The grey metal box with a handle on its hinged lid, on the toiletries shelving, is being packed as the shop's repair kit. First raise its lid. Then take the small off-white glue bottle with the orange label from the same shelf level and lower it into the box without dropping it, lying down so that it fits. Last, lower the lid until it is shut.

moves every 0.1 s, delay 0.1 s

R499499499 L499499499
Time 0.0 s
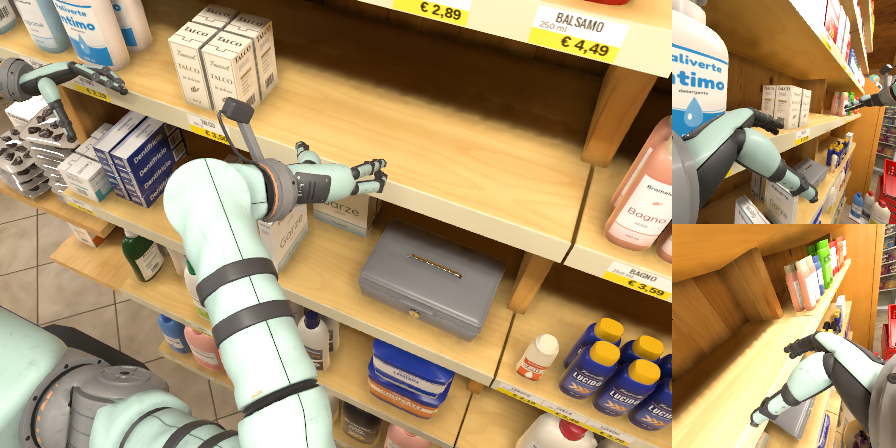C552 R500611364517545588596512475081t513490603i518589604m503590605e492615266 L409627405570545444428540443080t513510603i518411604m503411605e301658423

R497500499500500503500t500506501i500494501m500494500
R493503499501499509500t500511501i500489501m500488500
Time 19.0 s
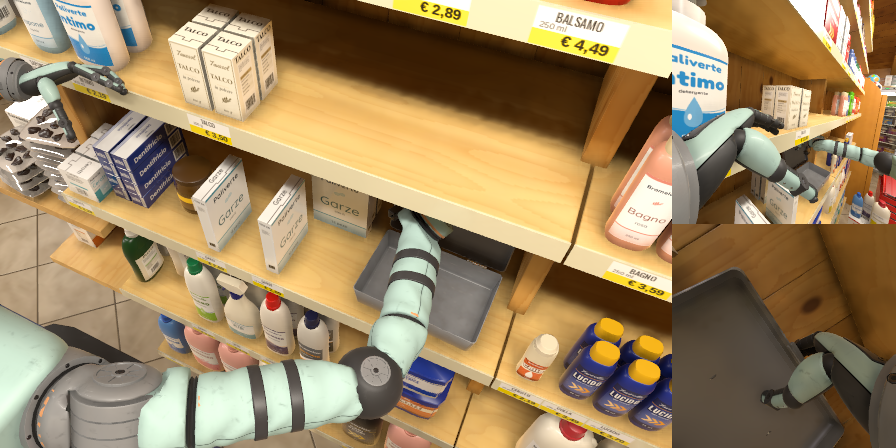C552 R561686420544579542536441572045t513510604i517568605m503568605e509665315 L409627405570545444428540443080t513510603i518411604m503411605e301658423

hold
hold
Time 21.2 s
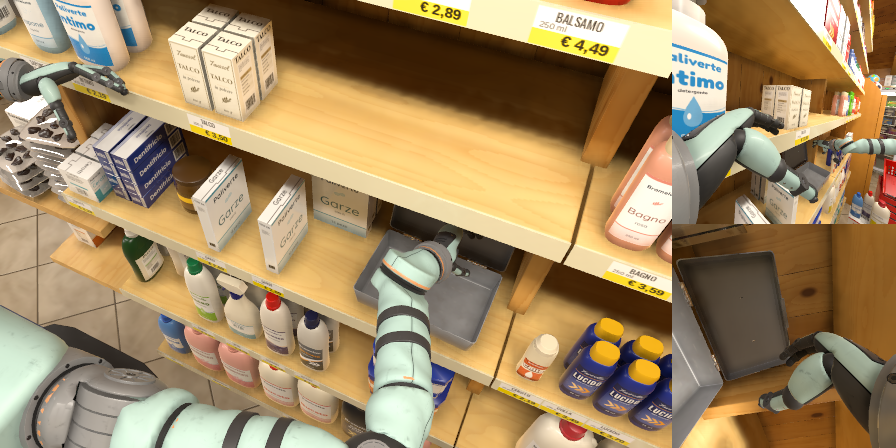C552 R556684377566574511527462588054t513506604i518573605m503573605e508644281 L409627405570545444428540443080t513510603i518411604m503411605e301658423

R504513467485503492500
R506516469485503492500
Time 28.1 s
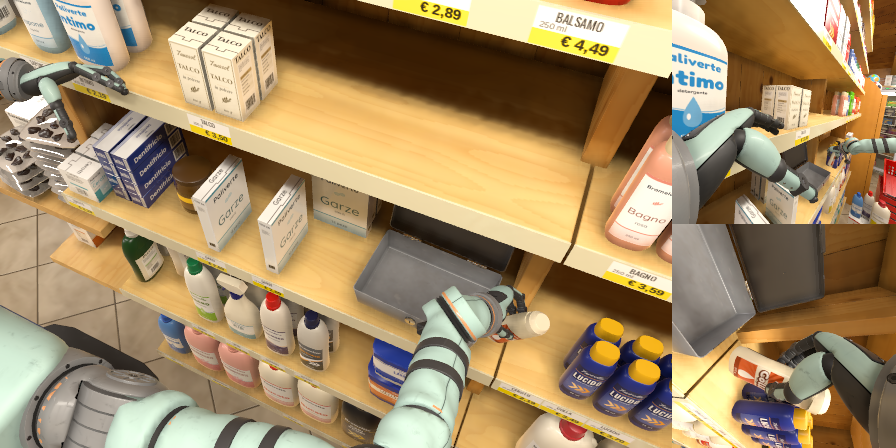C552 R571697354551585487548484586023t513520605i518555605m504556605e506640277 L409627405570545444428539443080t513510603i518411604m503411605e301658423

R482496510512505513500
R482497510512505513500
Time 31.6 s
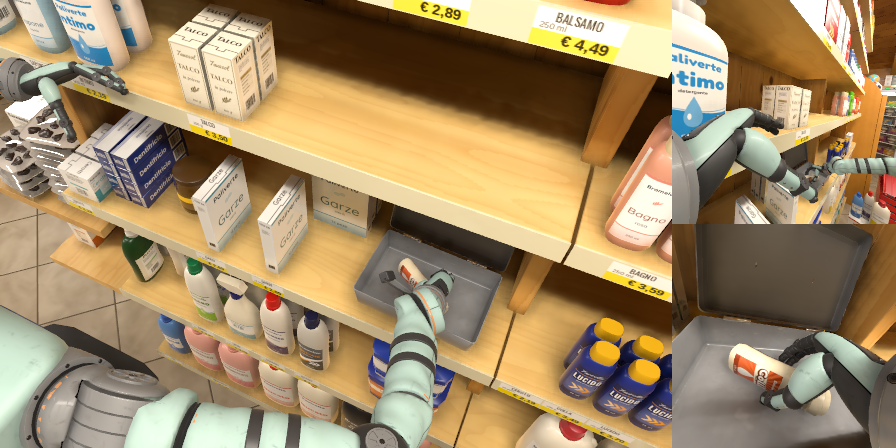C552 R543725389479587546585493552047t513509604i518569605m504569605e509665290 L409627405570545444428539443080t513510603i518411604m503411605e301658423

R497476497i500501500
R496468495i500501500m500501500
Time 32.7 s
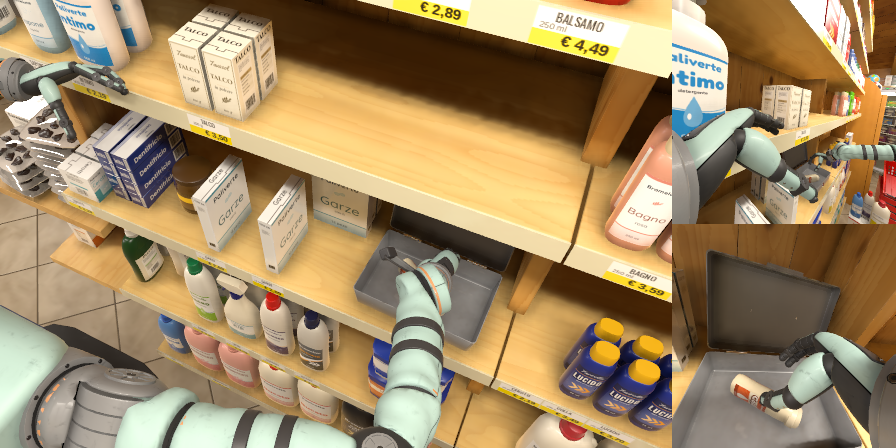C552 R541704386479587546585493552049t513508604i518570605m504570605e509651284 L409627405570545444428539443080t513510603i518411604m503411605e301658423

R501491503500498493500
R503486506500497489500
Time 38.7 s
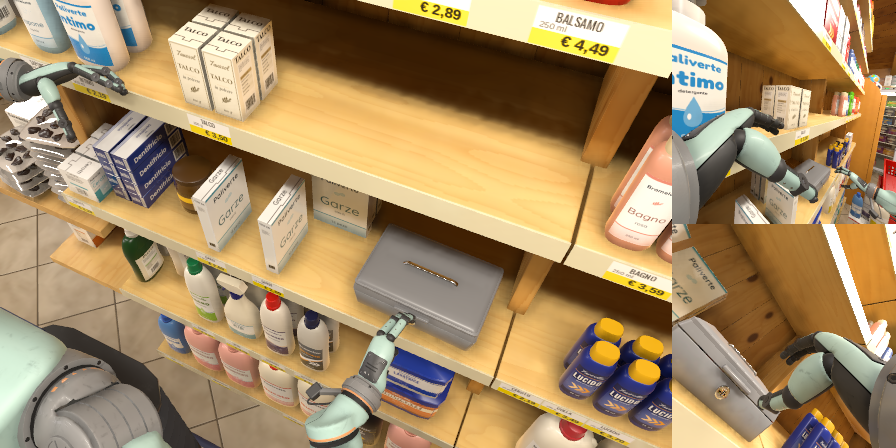C552 R525704350555554563526417549059t513504605i518575606m504576606e485675244 L409627405570545444428540443080t513510603i518411604m503411605e301658423

hold
hold
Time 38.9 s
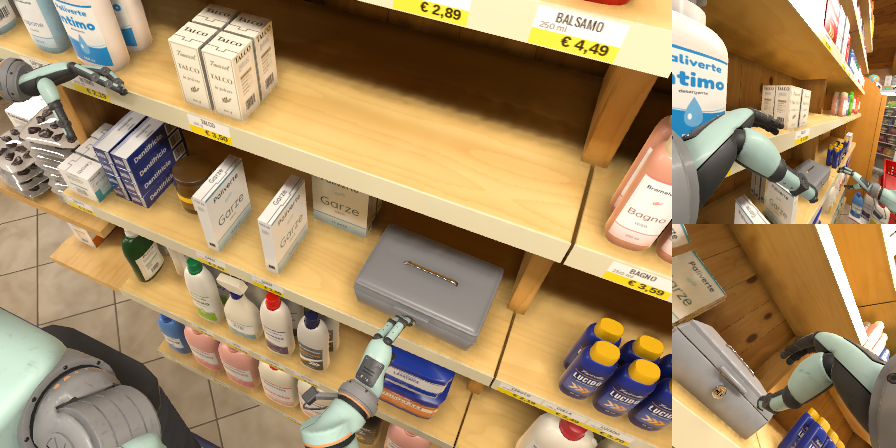C552 R524702349555555563526417550059t513504605i518575605m504576606e483672241 L409627405570545444428540443080t513510603i518411604m503411605e301658423

hold
hold
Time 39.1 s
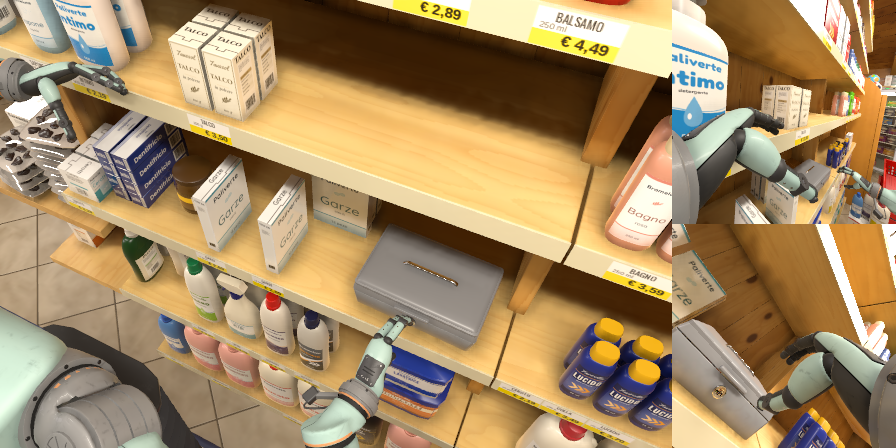C552 R525702349555555563526417550060t513504605i518575605m504576606e483672241 L409627405570545444428539443080t513510603i518411604m503411605e301658423

hold
hold
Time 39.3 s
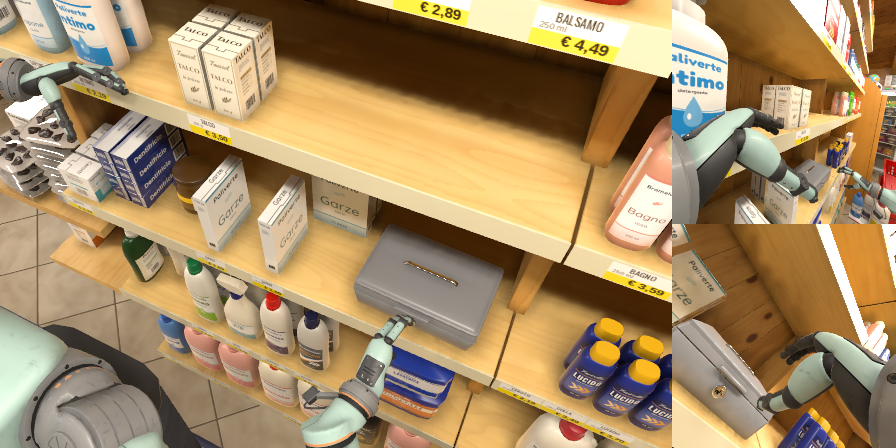C552 R525702349555555563526417550060t513504605i518575605m504576606e483672241 L409627405570545444428539443080t513510603i518411604m503411605e301658423

hold
hold
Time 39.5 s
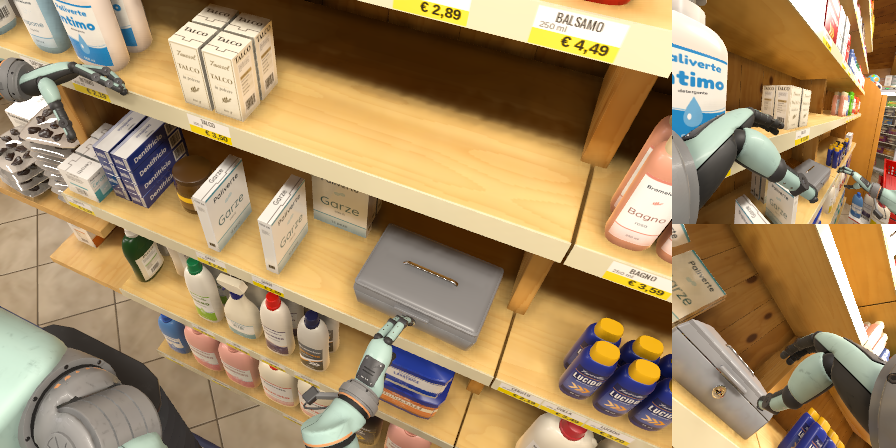C552 R525702349555555563526417550060t513504605i518575605m504576606e483672241 L409627405570545444428540443080t513510603i518411604m503411605e301658423

hold
hold
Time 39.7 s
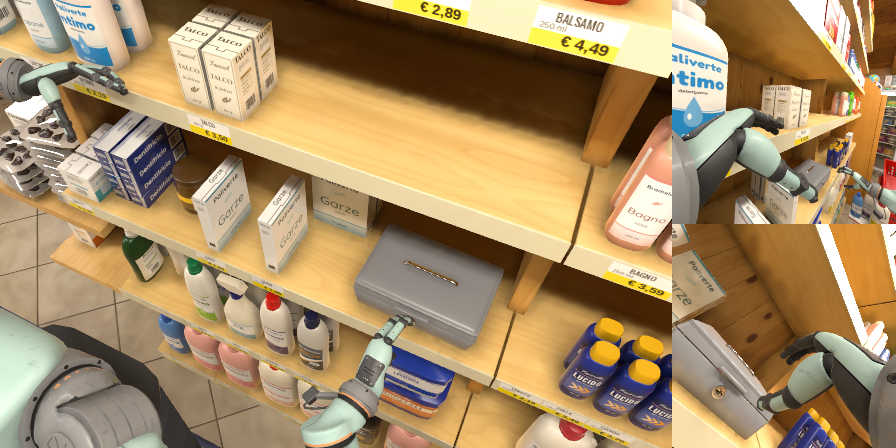C552 R525702349555555563526417550060t513504605i518575605m504576606e483672241 L409627405570545444428540443080t513510603i518411604m503411605e301658423

hold
hold
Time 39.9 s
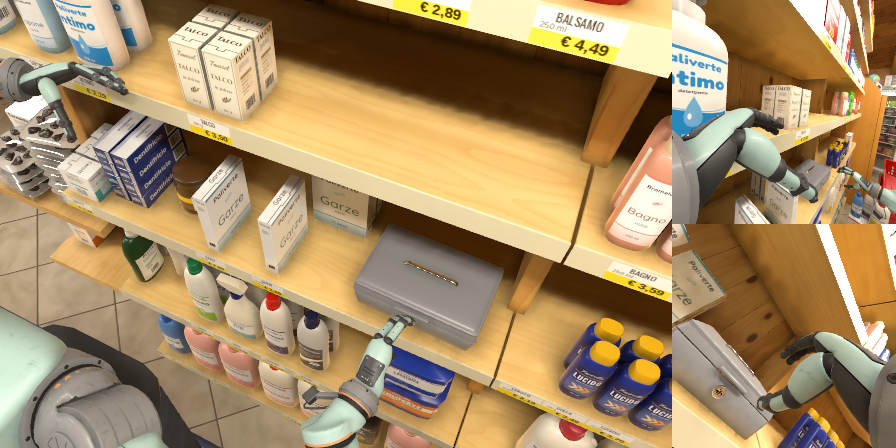C552 R525702349555555563526417550060t513504605i518575605m504576606e483672241 L409627405570545444428540443080t513510603i518411604m503411605e301658423

done
